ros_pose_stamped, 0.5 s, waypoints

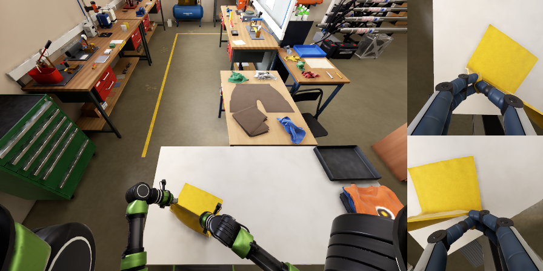R 238 -30 197, 11 -5 -99, -48 -88 -1, 0, tips 0 -6 142, 12 -3 143, -12 2 145. L 335 177 194, 11 -6 -99, 1 -100 6, 0, tips 0 9 144, 12 -3 147, -12 -3 146. Base. Head 0 52. Camera 107 0 1041, 62 0 -78, 0 -100 0
right_pose: {position: {x: 0.2379, y: -0.0299, z: 0.1967}, orientation: {x: 0.967, y: -0.249, z: 0.057, w: 0.011}}
right_gripper: {position: 0.0000}
right_thumb: {thumb_x: 0.0000, thumb_y: -0.0055, thumb_z: 0.1423}
right_index: {index_x: 0.0115, index_y: -0.0029, index_z: 0.1431}
right_middle: {middle_x: -0.0115, middle_y: 0.0022, middle_z: 0.1455}
left_pose: {position: {x: 0.3351, y: 0.1774, z: 0.1940}, orientation: {x: 0.998, y: 0.008, z: 0.057, w: 0.028}}
left_gripper: {position: 0.0000}
left_thumb: {thumb_x: 0.0000, thumb_y: 0.0087, thumb_z: 0.1443}
left_index: {index_x: 0.0115, index_y: -0.0026, index_z: 0.1466}
left_middle: {middle_x: -0.0115, middle_y: -0.0031, middle_z: 0.1458}
base: {forward: 0.0000, left: 0.0000, turn_left: 0.000}
head: {pan: 0.001, tilt: 0.902}

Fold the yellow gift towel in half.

right_pose: {position: {x: 0.2818, y: -0.0507, z: 0.1380}, orientation: {x: 0.968, y: -0.249, z: 0.039, w: 0.007}}
right_thumb: {thumb_x: 0.0000, thumb_y: 0.0176, thumb_z: 0.1277}
right_index: {index_x: 0.0115, index_y: -0.0186, index_z: 0.1330}
right_middle: {middle_x: -0.0115, middle_y: -0.0192, middle_z: 0.1327}
left_pose: {position: {x: 0.3801, y: 0.1565, z: 0.1359}, orientation: {x: 0.999, y: 0.005, z: 0.041, w: 0.019}}
left_thumb: {thumb_x: 0.0000, thumb_y: -0.0203, thumb_z: 0.1262}
left_index: {index_x: 0.0115, index_y: 0.0213, index_z: 0.1321}
left_middle: {middle_x: -0.0115, middle_y: 0.0190, middle_z: 0.1328}
base: {forward: 0.0001, left: 0.0000, turn_left: 0.000}
head: {pan: 0.000, tilt: 0.903}
